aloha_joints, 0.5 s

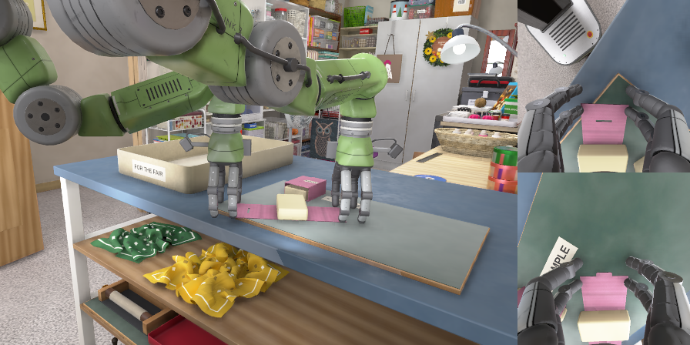R joints -17 10 51 33 142 116 -75, 558 -49 864, -1 0 -100, -59 -81 0, 62, tips 18 -38 147, 18 40 147, -18 40 147, -18 -42 146. L joints -20 -29 43 95 125 141 19, 359 98 863, 0 0 -100, 59 81 0, 62, tips 18 39 147, 18 -39 146, -18 -40 146, -18 42 146. Torso joints 761. Base. Camera 15 -522 1117, 54 80 -25, 83 -56 2
[-0.350, -0.508, 0.759, 1.664, 2.180, 2.465, 0.329, 0.49, 0.018, 0.039, 0.147, 0.018, -0.039, 0.146, -0.018, -0.040, 0.146, -0.018, 0.042, 0.146, -0.301, 0.177, 0.884, 0.578, 2.472, 2.016, -1.306, 0.49, 0.018, -0.038, 0.147, 0.018, 0.040, 0.147, -0.018, 0.040, 0.147, -0.018, -0.042, 0.146, 0.761, 0.000, 0.000, 0.000]

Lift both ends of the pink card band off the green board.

[-0.349, -0.507, 0.760, 1.662, 2.181, 2.468, 0.328, 0.45, 0.018, 0.036, 0.147, 0.018, -0.037, 0.147, -0.018, -0.036, 0.146, -0.018, 0.036, 0.146, -0.304, 0.173, 0.886, 0.581, 2.473, 2.017, -1.304, 0.33, 0.018, -0.028, 0.145, 0.018, 0.026, 0.145, -0.018, 0.026, 0.145, -0.018, -0.027, 0.145, 0.761, 0.000, 0.000, 0.000]
